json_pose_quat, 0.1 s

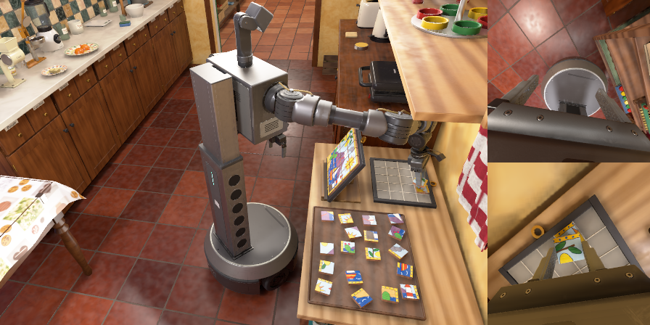R 539 -588 788, 8 -24 -97, -94 -35 1, 49. L 295 116 643, 0 0 -100, 0 -100 0, 110. Base. Camera -652 -1136 1826, 39 68 -63, 83 -55 -7
{"right": {"position": [0.539, -0.588, 0.788], "rotation": [0.075, 0.815, -0.565, 0.103], "gripper": 0.049}, "left": {"position": [0.295, 0.116, 0.643], "rotation": [0.000, -1.000, 0.000, 0.000], "gripper": 0.110}, "base": [0.000, 0.000, 0.000]}

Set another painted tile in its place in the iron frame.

{"right": {"position": [0.590, -0.551, 0.786], "rotation": [0.066, 0.863, -0.488, 0.114], "gripper": 0.045}, "left": {"position": [0.294, 0.116, 0.643]}}
